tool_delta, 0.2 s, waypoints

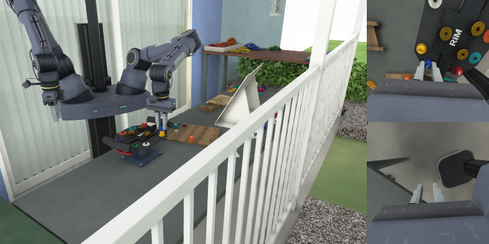R -523 438 1083, 0 100 0, -20 0 98, 27. L -90 478 1082, -1 100 0, -93 0 36, 17. Base. Camera 597, 0 39 92, 100 0 0

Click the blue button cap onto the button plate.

R500500500500500500500 L500500506500500500483 B500500500
